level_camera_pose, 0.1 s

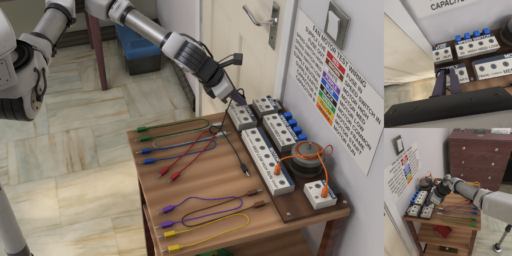R 130 894 1094, 61 77 19, 29 1 -96, 10. Base. Camera 1802, 0 68 74, 100 1 0
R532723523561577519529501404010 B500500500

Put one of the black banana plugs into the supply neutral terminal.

R532726523561577519529501404000
